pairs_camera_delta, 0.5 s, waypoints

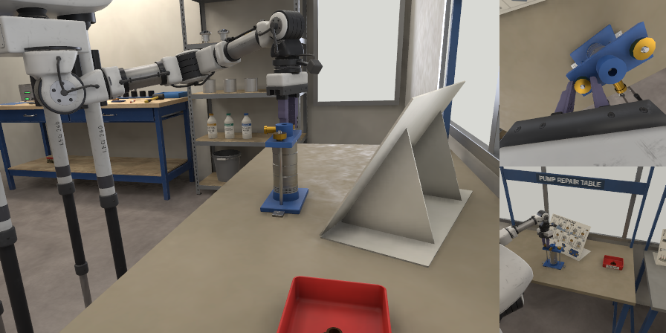R 94 -102 894, 5 96 26, -61 23 -75, 29. Base. Camera 322, -5 -96 -26

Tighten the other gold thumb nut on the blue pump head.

position x=+0 y=+0 z=+1 rotation rx=+0.0 ry=-0.4 rz=-0.1 grip=+15 | base forward=-1 left=+0 turn_left=+0.0
